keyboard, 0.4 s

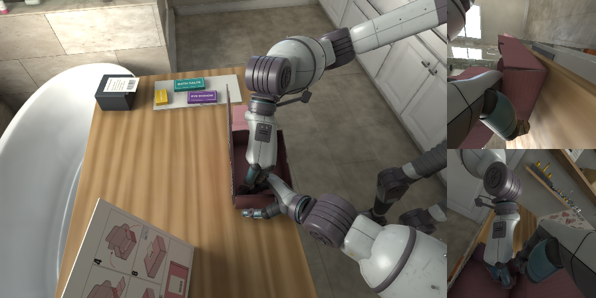R 68 601 353, -13 99 -8, -13 -10 -99, 0, tips 18 58 147, 33 60 154, 4 63 154. L 51 696 322, -75 67 -2, 2 0 -100, 24, tips 21 -36 153, 30 -80 154, 6 -80 154. Base. Camera 723, -2 81 59, 100 2 0

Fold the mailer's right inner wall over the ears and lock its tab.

R> r3 thumb 0 4 -1 index 0 -3 -1 middle 0 -1 -1 L> r3
